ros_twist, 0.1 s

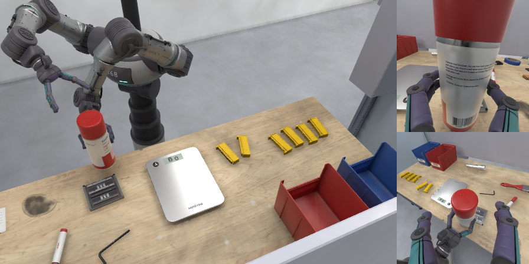R 402 78 271, 17 80 -57, 98 -21 0, 83, tips 0 -50 96, 8 49 97, -8 49 97. L 408 123 131, 71 70 -10, 70 -71 0, 59, tips 0 36 96, 8 -34 97, -8 -34 97. Camera 838 591 785, -63 -26 -73, -38 93 0

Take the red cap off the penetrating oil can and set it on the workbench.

right_twist: {linear: {x: 0.000, y: 0.000, z: 0.000}, angular: {x: 0.00, y: 0.00, z: 0.00}}
right_gripper: {position: 0.083}
right_thumb: {thumb_x: 0.000, thumb_y: 0.000, thumb_z: 0.000}
right_index: {index_x: 0.000, index_y: 0.000, index_z: 0.000}
right_middle: {middle_x: 0.000, middle_y: 0.000, middle_z: 0.000}
left_twist: {linear: {x: 0.002, y: -0.013, z: -0.002}, angular: {x: -0.04, y: 0.00, z: -0.03}}
left_gripper: {position: 0.044}
left_thumb: {thumb_x: 0.000, thumb_y: 0.000, thumb_z: 0.000}
left_index: {index_x: 0.000, index_y: 0.000, index_z: 0.000}
left_middle: {middle_x: 0.000, middle_y: 0.000, middle_z: 0.000}
